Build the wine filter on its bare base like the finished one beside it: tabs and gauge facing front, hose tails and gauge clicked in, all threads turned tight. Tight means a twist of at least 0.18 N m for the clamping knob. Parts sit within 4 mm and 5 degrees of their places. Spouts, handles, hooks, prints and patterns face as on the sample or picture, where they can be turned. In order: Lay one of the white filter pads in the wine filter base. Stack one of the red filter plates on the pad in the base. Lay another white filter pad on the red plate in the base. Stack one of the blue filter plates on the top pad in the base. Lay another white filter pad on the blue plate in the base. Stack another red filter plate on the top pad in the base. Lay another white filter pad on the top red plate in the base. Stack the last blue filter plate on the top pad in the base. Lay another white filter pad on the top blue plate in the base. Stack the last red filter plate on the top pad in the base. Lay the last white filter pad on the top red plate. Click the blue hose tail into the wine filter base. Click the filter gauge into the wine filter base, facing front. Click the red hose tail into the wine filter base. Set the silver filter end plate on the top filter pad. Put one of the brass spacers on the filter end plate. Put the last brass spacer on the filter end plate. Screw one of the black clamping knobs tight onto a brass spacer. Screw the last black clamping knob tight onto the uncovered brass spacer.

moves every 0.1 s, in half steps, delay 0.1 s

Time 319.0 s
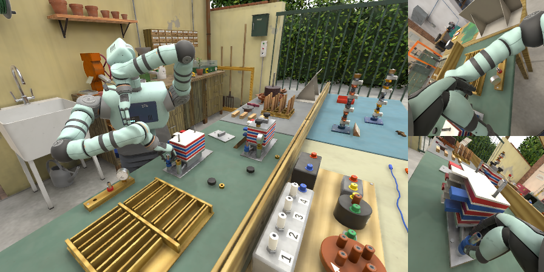C526 R455618436496598521598500519015t515527604i521555606m505553605e364589410 L414574446497599514466485593080t513510603i518411604m503410605e479507471

R500488503t503522492i498486496m499489495
R499488502t503521492i498487496
R499492502
Rt502519493m500491496
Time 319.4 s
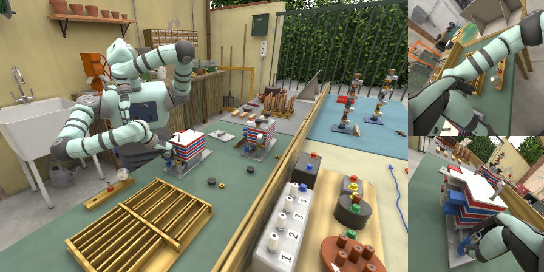C526 R455617436496598521598500519015t516527604i521556606m504553605e364588409 L414574446497599514466486593080t513510603i518411604m503410605e479507471

Rt501518494i497487496
Rt500517494m501492496
Ri497488496
R499496504498502499500
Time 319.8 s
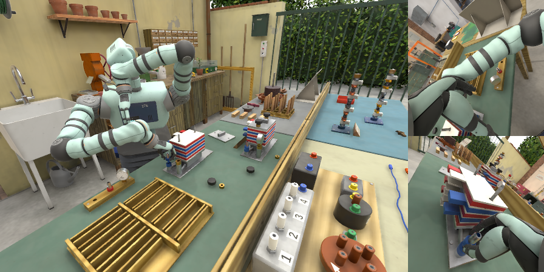C526 R455617436496598521598500519015t517526604i521556606m505552605e364588409 L414574446497599514466485593080t513510603i518411604m503410605e479507471

R497498503497502497500
R499502502t501519493i498487496m500491496
R499504502t501521492i498486496m500491495
R500504503m500490495
